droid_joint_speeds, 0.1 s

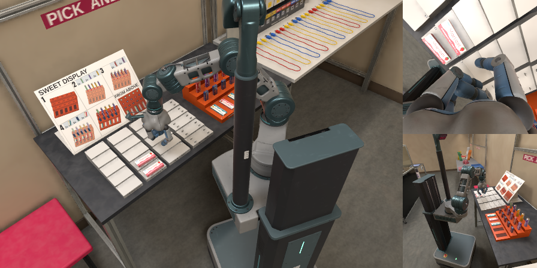R joints 32 -110 31 84 4 60 128, 310 359 943, 5 7 -100, 60 -80 -3, 0, tips 0 23 127, 28 0 158, 0 -18 94, -26 0 158. Torso joints 574. Base. Camera -615 425 1875, 68 -18 -71, -31 -95 -6

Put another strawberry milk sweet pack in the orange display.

[-0.42, 0.17, 0.25, -0.38, 0.07, 0.16, 0.78, 1.00, 0.000, 0.000, 0.000, 0.000, 0.000, 0.000, 0.000, 0.000, 0.000, 0.000, 0.000, 0.000, 0.000, 0.000, 0.000, 0.00]
